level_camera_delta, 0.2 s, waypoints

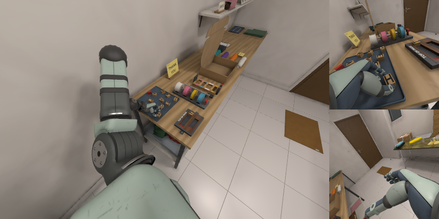R 457 236 17, 9 33 94, 95 24 -18, 81, tips 13 -10 103, 18 89 104, 3 90 105, -11 90 102. L -46 596 437, 49 83 -25, -43 -1 -90, 14, tips 13 -21 104, 14 -58 105, 5 -37 60, -8 -34 53. Base. Head 49 51. Camera 621, 0 78 62, 100 0 0

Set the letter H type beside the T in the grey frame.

R500500500500500500500 L499493500500500500486t501482495i502517495m500500497r500500498 B500500500
